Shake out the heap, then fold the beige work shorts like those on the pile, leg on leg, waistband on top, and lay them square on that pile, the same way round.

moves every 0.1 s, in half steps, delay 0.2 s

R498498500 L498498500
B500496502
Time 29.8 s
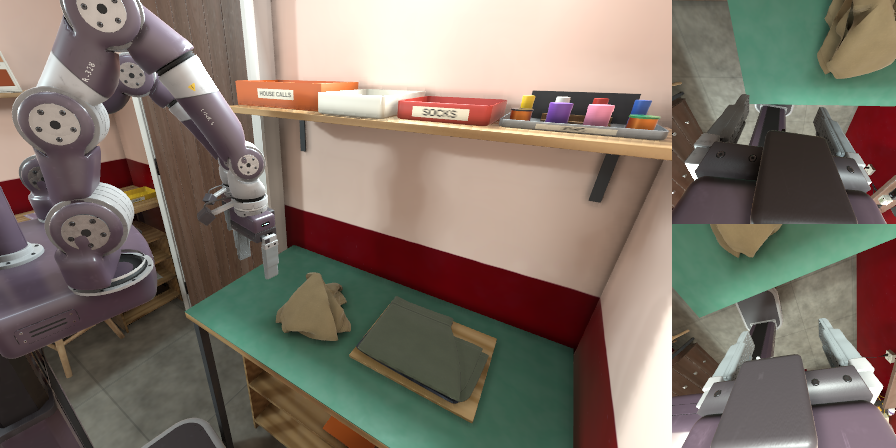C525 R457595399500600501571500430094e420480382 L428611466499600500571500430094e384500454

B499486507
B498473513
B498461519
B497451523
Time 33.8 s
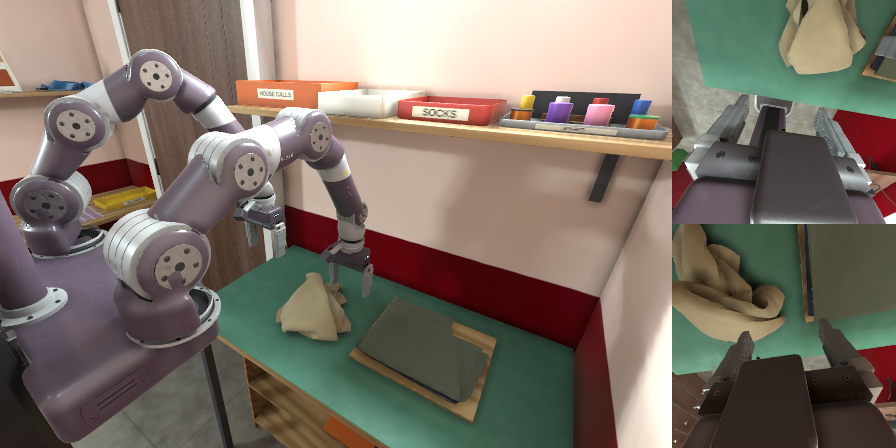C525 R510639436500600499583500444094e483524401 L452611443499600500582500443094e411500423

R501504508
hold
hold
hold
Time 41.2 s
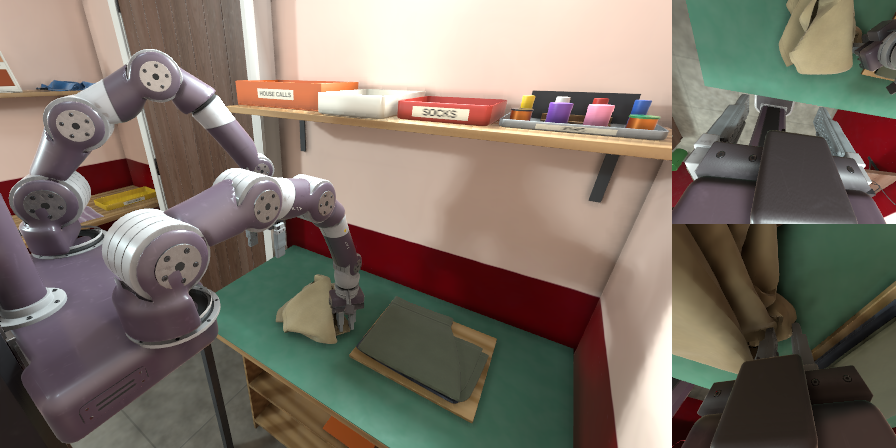C525 R507676436500600500597500523023e486558407 L452611443499600499582500443094e411500423

R500502498500500498494
hold
R498502498500500500495
hold
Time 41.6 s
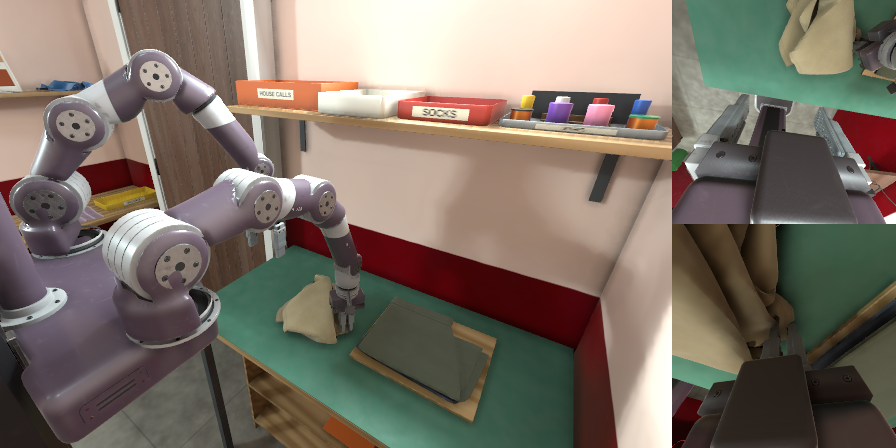C525 R508676436500600500597500523013e486558407 L452611443499600499582500443094e411500423

hold
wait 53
R494482501 L487494507502506498500
R490462501498498498500 L476488517504512496500
R486448501498496498500 L470484521503514494500
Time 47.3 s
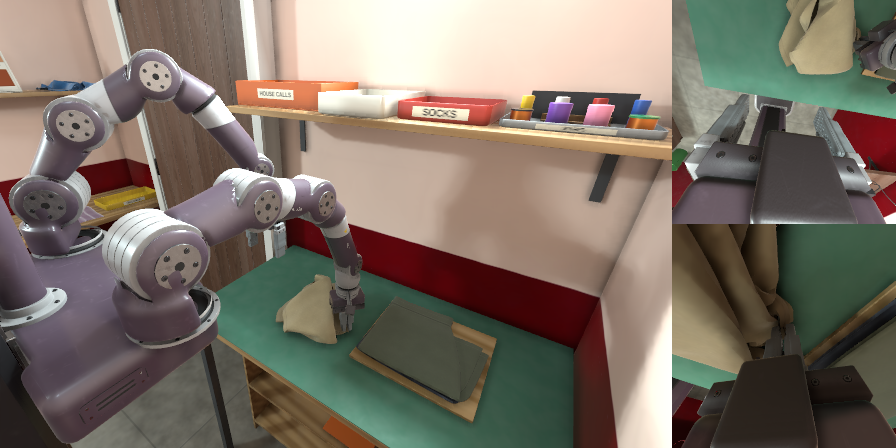C525 R508676436500600500597500524008e486558407 L452611443499600499582500443094e411500423

R486444501500494500495 L468484521503514494500
R486442501500494500500 L468486521503514494500
R486440501 L468486521503516494500
R486438501500496500500 L468484523503516494500
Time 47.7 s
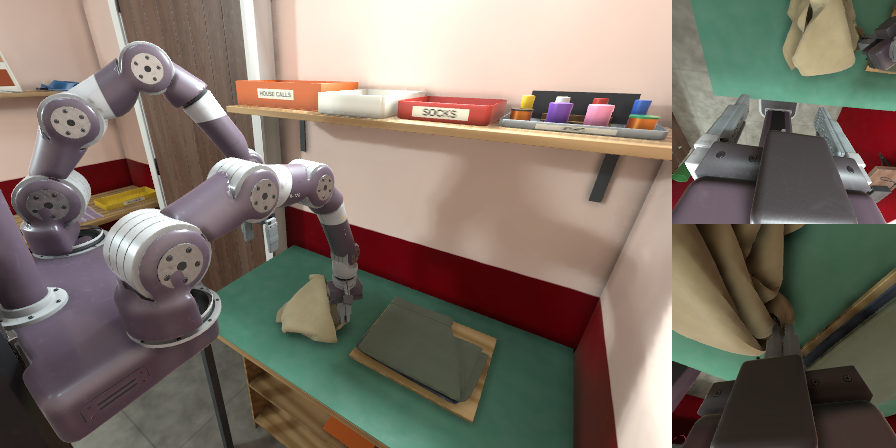C525 R506667436500600500597500526004e484548407 L447608447504600501577498436094e406497424

R484434504500494500500 L466482524503518494500
R482430502502490498500 L464482524505518491500
R480426502504488498500 L464482526505520491500
R478422502504488498500 L462480526505522491500
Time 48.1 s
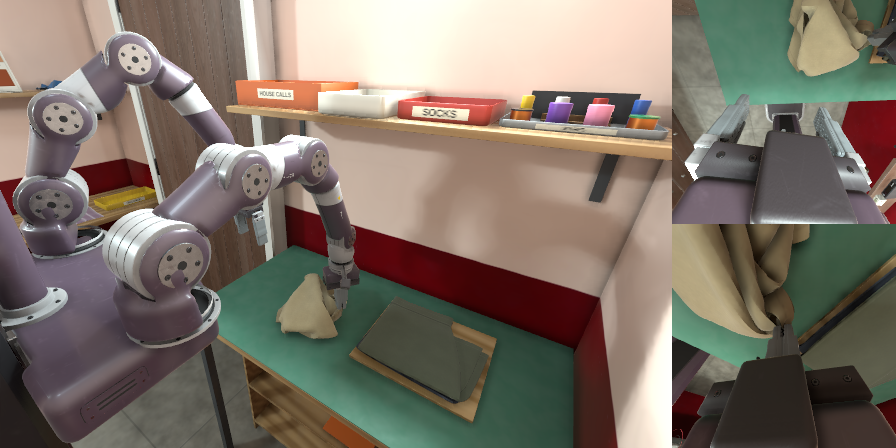C525 R503654437501600500595499530003e481536407 L440605452509600503568496427094e399493426

R478418502504488498500 L464480526505522491500
R476414502506486495500 L464480526505522491500
R474412501506484495500 L464478526505524491500
R472408501506484497500 L464478526507526489500
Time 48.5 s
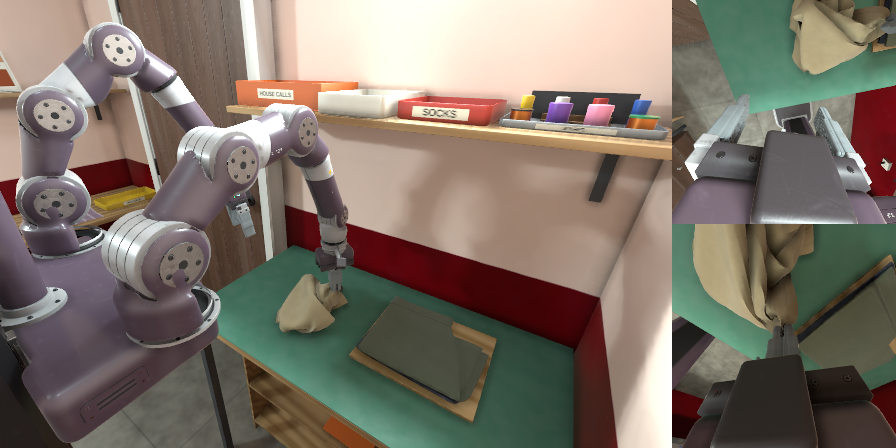C525 R499637437503600504592496538003e476520403 L433601458517598504555494417094e391489426

R470404501506484497500 L468478525507526489500
R470402501506482495500 L470478523507528489500
R472400499506482495500 L472476521507528489500
R472398499506482495500 L474478519511526489500
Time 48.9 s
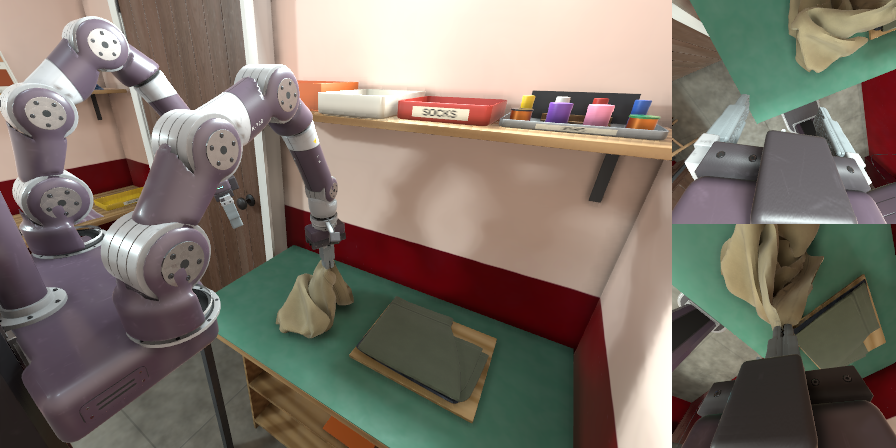C525 R493618438506599509587490548003e468504396 L426597464526597504538494408094e383487427

R472396501508482495500 L478478518513524489500
R474396501508484495500 L480478518515524488500
R478396500510484495500 L480478518517524488500
R482400504513486491500 L480478516517524488500
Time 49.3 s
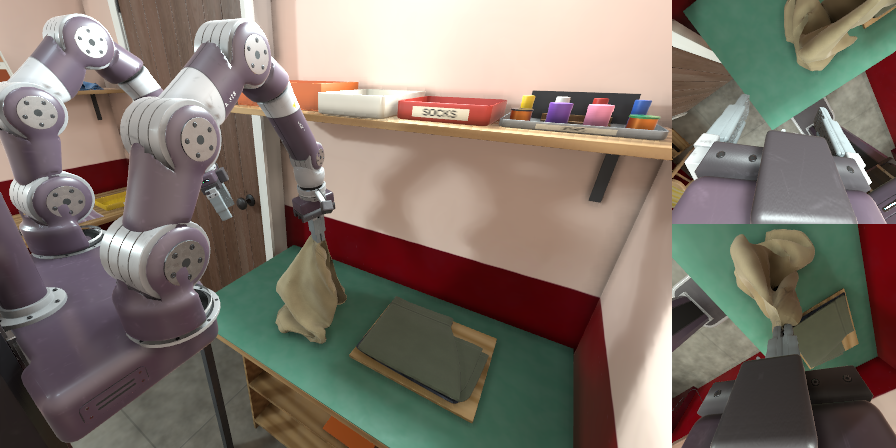C525 R488597438509598515580484558003e459491385 L420592468535593505519498402094e376486425

R484400506519488488500 L482478516515524488500
R484400506521488486500 L484480516515522490500
R484402504521488486500 L485480514515522490500
R486408503519490488500 L487480511513520491500
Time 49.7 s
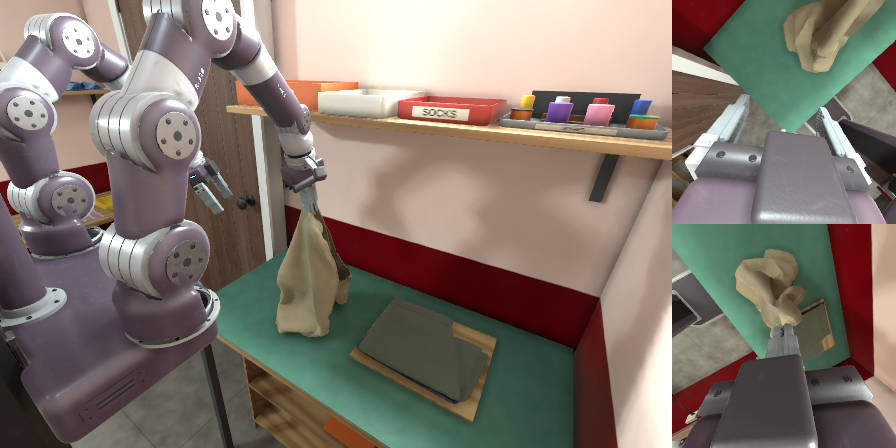C525 R484576439513596526572473564003e451482372 L417588472545589508501508400094e371486423

R488412503519490488500e485492469 L489482509511518491500e491496507
R490418503517492488500 L491484509511518491500
R490422503517492488500 L491486509511518491500
R490426501517492490500 L493486507511516491500
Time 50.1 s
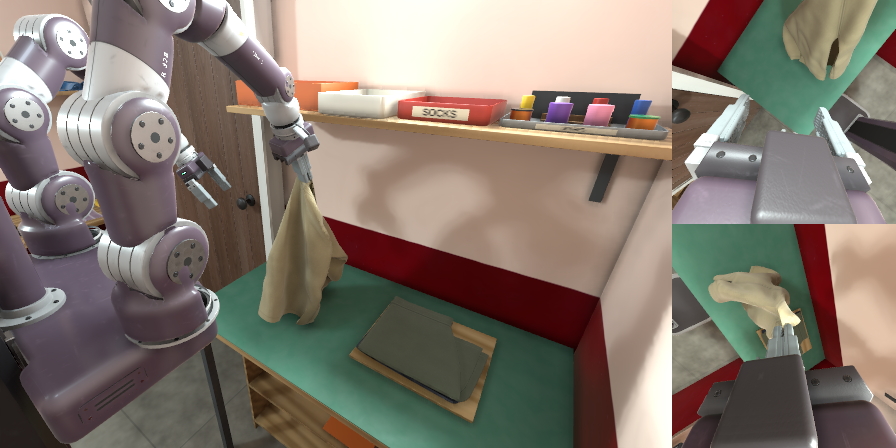C525 R481556441520589540563457564003e444477358 L414584475553585509487518403094e368486423

R490428501515492490500 L494486505511516491500
R492432501515492490500 L496486502509514493500
R492436501515494490500 L496488502509512493500
R494440501513494491500 L498488502509512493500
